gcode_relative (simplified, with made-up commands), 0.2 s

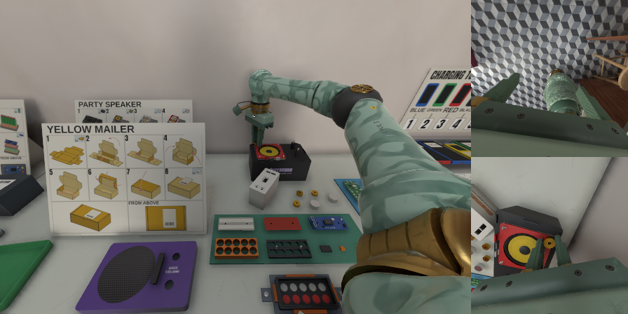R 561 -538 934, 0 0 -100, 98 -22 0, 21. L 239 479 958, 1 0 -100, 57 -82 1, 110. Base. Head -44 34. Camera 187 -61 1263, 60 -58 -56, -69 -72 0

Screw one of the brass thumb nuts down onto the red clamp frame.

T1 G91 G1 X0.0 Y0.9 Z-0.9 A0.1 B0.2 C-5.1 S16.0
